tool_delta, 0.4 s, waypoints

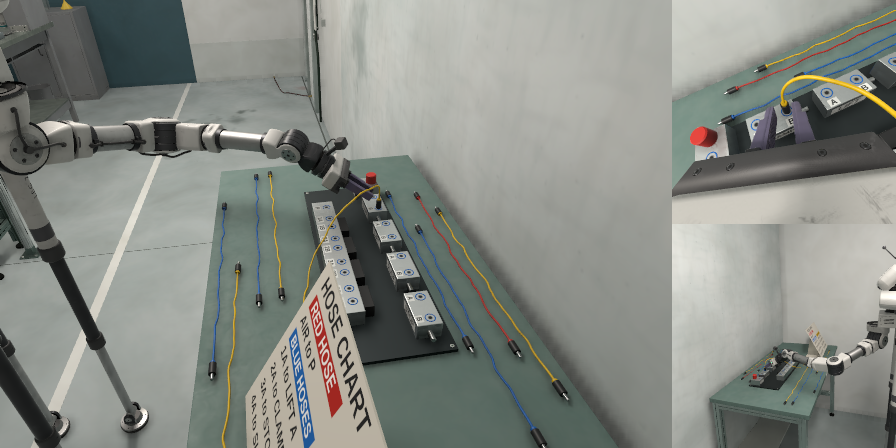R 71 558 1000, 83 55 -9, -10 -1 -99, 22. Base. Camera 648, -1 55 84, 100 2 0

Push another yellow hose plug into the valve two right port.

R513513456505494495500
